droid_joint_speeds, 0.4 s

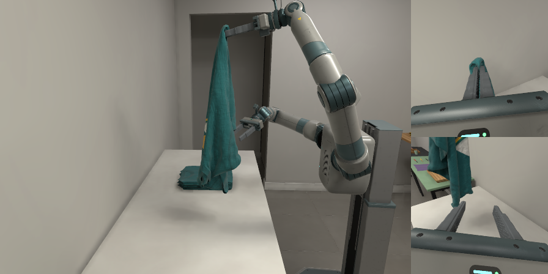R joints 99 56 -78 134 -117 44 -132, 579 -74 392, 61 71 -36, 76 -65 -1, 71. L joints 154 36 -88 74 93 -72 33, 600 224 901, 95 -24 -22, -25 -97 1, 4. Torso joints 656. Base. Camera 519 1470 819, 14 -95 -27, -99 -14 -1

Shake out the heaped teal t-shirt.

[-0.01, 0.01, 0.00, 0.01, -0.02, -0.01, -0.01, 0.45, 0.00, -0.02, 0.02, -0.04, -0.01, 0.01, -0.03, 1.00, 0.000, 0.000, 0.000, 0.000]
